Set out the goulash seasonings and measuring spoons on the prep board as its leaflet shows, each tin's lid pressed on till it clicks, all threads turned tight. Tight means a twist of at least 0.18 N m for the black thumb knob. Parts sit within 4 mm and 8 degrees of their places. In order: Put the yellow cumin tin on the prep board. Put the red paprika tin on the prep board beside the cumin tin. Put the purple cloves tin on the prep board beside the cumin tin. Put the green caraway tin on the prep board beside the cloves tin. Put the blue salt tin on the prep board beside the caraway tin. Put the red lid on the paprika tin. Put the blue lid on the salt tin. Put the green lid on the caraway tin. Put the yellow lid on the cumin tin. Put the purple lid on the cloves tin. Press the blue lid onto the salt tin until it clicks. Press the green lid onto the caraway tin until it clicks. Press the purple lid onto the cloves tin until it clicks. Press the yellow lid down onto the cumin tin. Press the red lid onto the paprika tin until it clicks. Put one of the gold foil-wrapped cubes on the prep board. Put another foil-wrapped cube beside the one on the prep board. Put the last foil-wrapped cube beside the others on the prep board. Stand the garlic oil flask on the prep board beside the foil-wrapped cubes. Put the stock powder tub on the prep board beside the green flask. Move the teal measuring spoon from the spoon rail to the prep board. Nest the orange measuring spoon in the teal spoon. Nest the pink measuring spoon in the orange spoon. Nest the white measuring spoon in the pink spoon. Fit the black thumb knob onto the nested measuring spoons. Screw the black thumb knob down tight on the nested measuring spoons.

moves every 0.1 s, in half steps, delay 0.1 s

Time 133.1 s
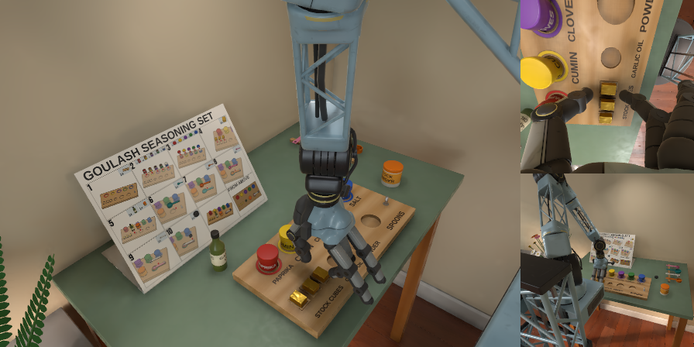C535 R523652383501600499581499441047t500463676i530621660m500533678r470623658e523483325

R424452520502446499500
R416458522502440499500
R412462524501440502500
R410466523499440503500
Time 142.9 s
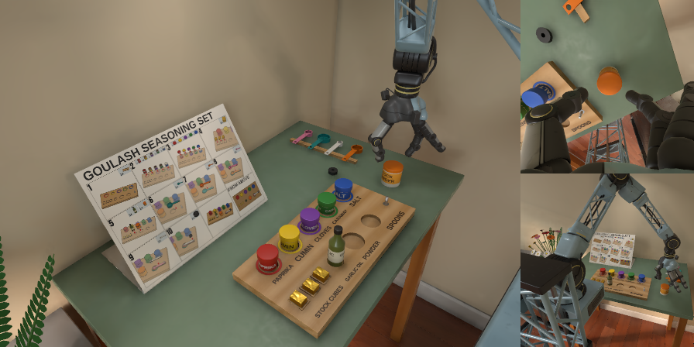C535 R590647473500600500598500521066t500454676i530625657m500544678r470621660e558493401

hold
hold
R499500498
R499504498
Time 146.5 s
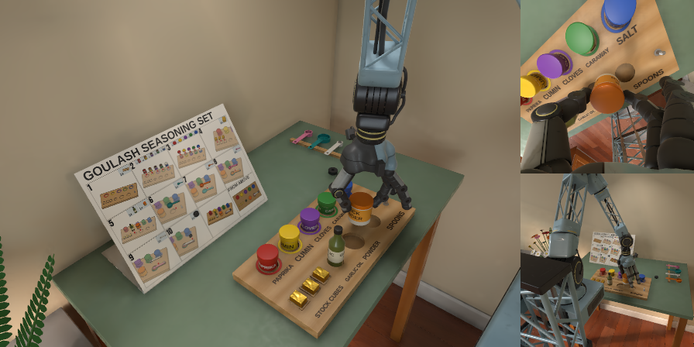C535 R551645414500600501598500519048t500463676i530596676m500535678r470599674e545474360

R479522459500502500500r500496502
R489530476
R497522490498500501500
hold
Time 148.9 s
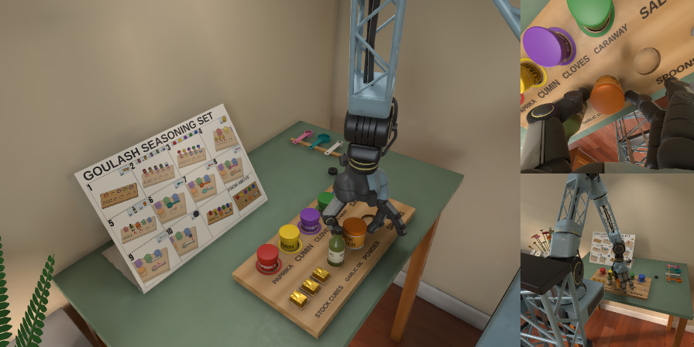C535 R548657408500600500598500518064t500455676i530610668m500543678r470610668e542479367

R500484500r500513490
R500470500i500507494r500509493
R500460500i500504496r500506495
R500460500
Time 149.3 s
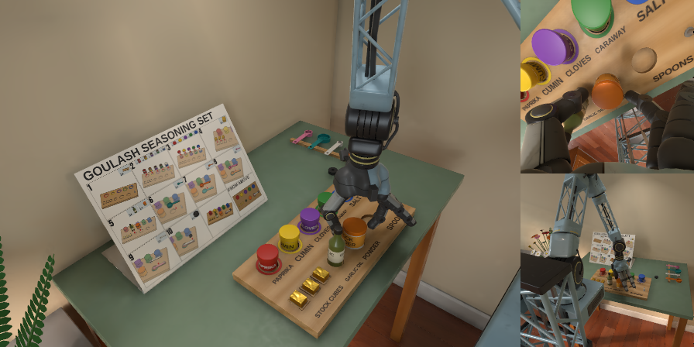C535 R548651408500600500598500518065t500455676i530622660m500543678r470624658e542476362

R500474500i500504497
R502490499i500503497r500502498
Ri500504496r500503497
Ri500502498
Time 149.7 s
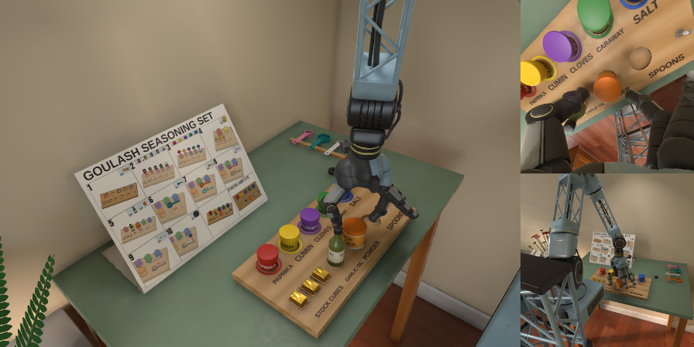C535 R548647408500600500598500518065t500455676i530624658m500543678r470622659e543474358

Ri500501499
Rt500494503m500506502
Rt500479505m500521504
Rt500465504m500532503
Rt500462499m500540498
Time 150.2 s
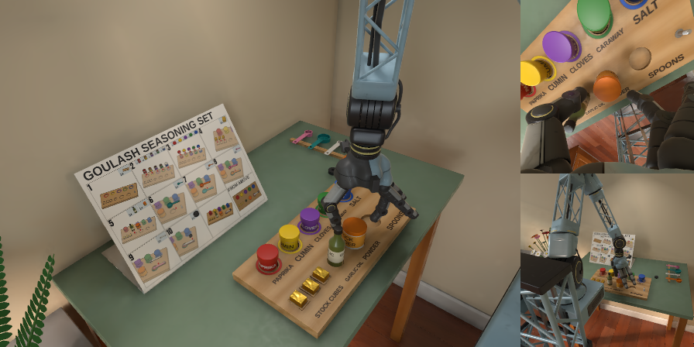C535 R548648408500600500598500518089t500443679i530624657m500555681r470622659e543474358

Rt500474497m500529496
Rt500485496
Rt500489496
Rt500493498
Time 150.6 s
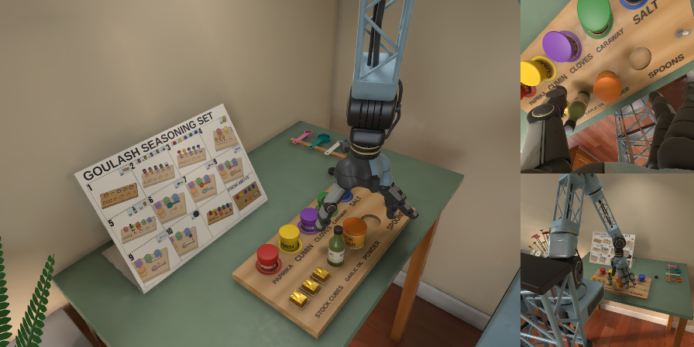C535 R548647408500600500598500518152t500412678i530624657m500589678r470622659e543474358

R501500502t500498499m500499500r500503497
R500492516500492500500t500504500m500495500
R497482536500482500500t500509500m500492500
R496484558500470500500t500510499m500490500r500503497
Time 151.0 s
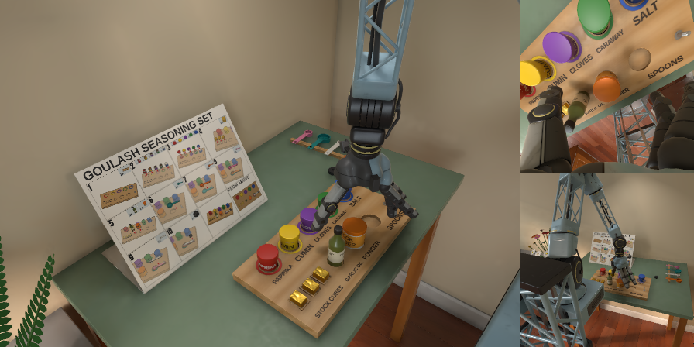C535 R548646411500600500597500522152t500411677i530624657m500586679r470622660e544474358

R494492575500462500500t500510499m500490499
R493500591500454500500t500509499m500490499
R492504601498448501500t500507500m500490500
R492504605499446503500t500506500m500490500
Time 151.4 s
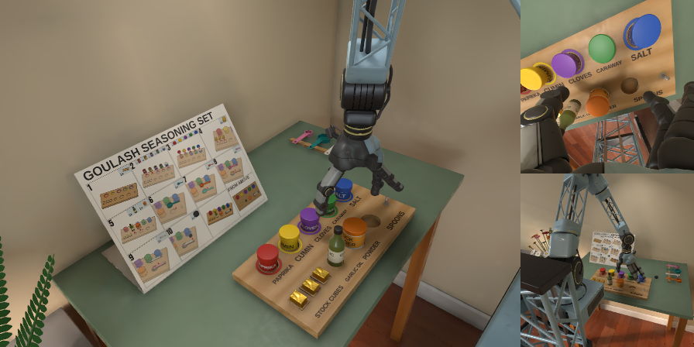C535 R547645428500600500586500551127t500423676i530625657m500573678r470621660e545478369

R493502607501446502500t500506500m500489500
R492500608501446502500t500507500m500488500
R491502606501446502500t500508499m500488500
R492504608501446502500t500508499m500488500
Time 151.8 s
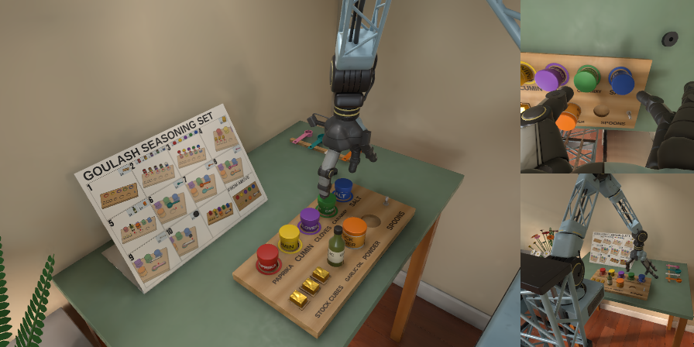C535 R545645451500600499558501582107t500430676i530625657m500560678r470621660e548485384

R493504610501446502500t500508499m500489500e513542564
R492506608501446502500t500509500m500489495
R492510605501446502500t500509500m500488490
R496512603503446501500t500510500m500489485
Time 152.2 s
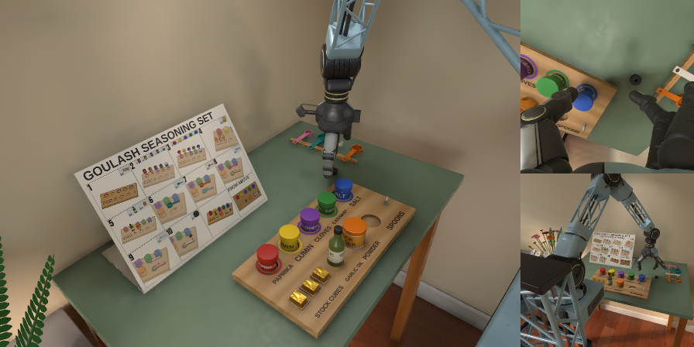C535 R543647475500600498519502598083t500439676i530625657m500545675r470621660e551495398

R496514603503448501500t500510500m500490487
R497518600503448501500t500510499m500490492
R498522599501446502500t500510494m500490497
R499522597501446502500t500511489m500490499
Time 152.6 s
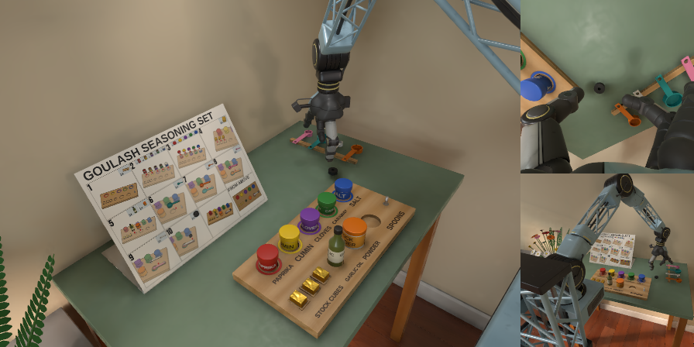C535 R543650497501600498478502598059t500450675i530625657m500532661r470621660e556508412

R501522596504446503500t500511484m500494499
R501522591504448503500t500510487m500494500
R500520587504452503500t500510492m500495500
R500522578503458501500t500508497
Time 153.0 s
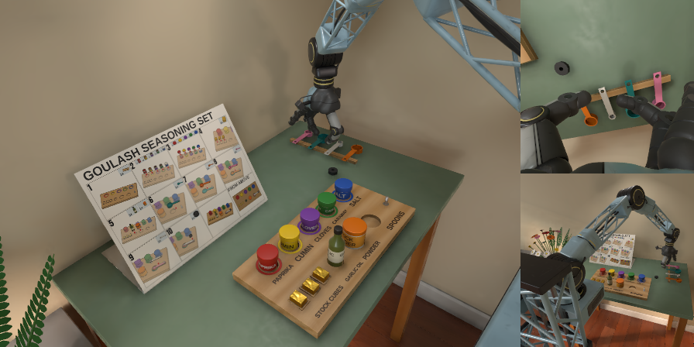C535 R543655517500600499442501581035t500464659i530625657m500523660r470621660e563524425

R499524564503464501500t500506500
R499528547503474501500t500505501
R499530531503482501500t500506501
R499520514t500505500
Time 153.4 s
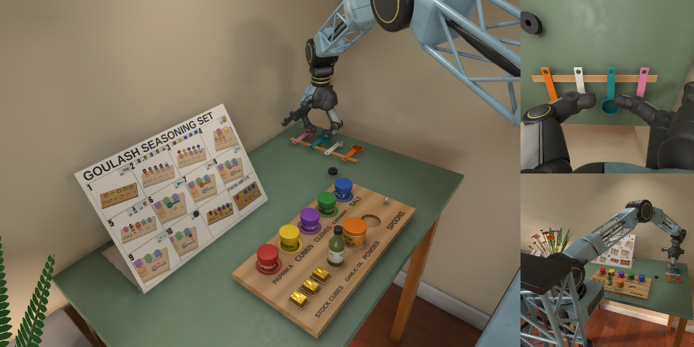C535 R543660530501600499424501565025t500472658i530625657m500520660r470621660e567538431

R499508503501498502500t500505500
Rt500501499i500499501m500496499r500503497
R500498500i500501500m500500499r500504496
Rt500500499m500499499
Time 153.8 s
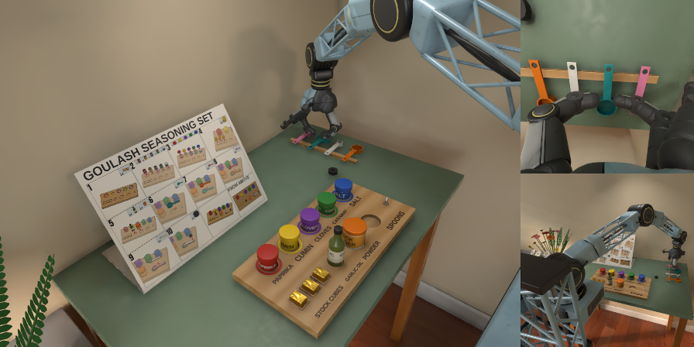C535 R543662531500600500422500563019t500476658i530624657m500519660r470620661e567539432

R499506503t500502500m500502500r500503497
R500514504502502499500i500499501m500501501
R500522504
R498526501r500503497
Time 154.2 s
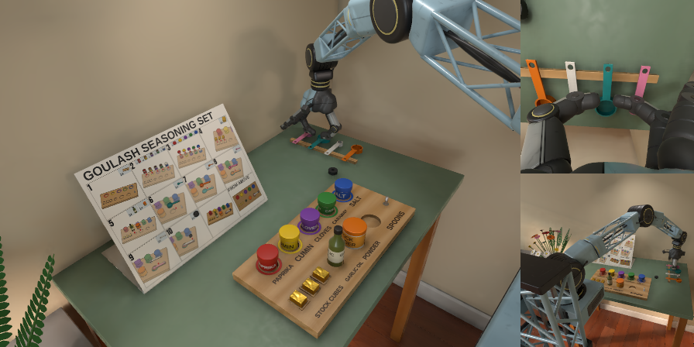C535 R543664532500600500423500563019t500477657i530624658m500520660r470619662e567541432

R500526500r500503497
R500520500t500501500m500499500r500506495
R500510500t500504500m500495500r500507494
Rt500505500
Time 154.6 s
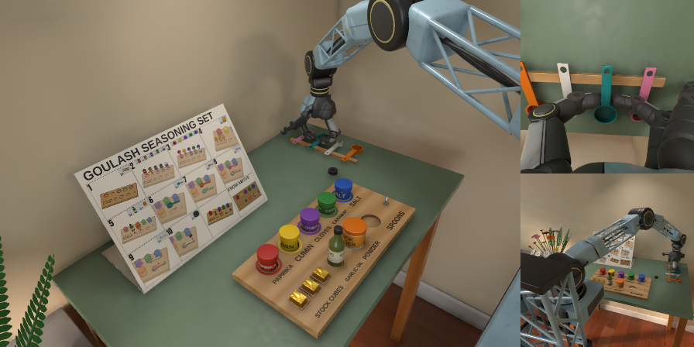C535 R543669532500600500423500563018t500478657i530624657m500519660r470620662e567544433

Rm500495500
Rt500504501m500496500
Rt500503500
Rt500500499m500497498
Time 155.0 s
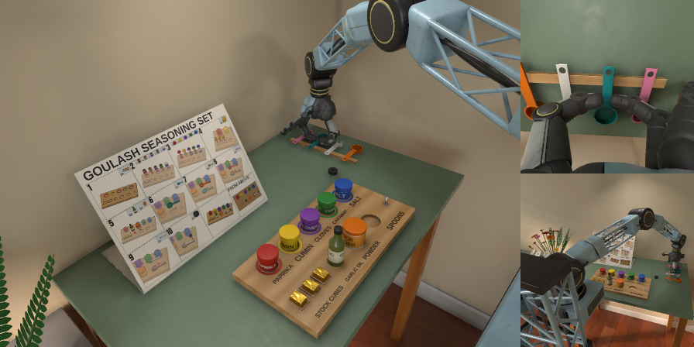C535 R543669532500600500423500563009t500482658i530625657m500514660r470625657e567544433

R500502500t500504496i500497502m500490494r500497502
Rt500509493i500493506m500483489r500493506
R502494499t500511493i500492506m500481489r500492506
R502484499t500513493i500492506m500480488r500492506
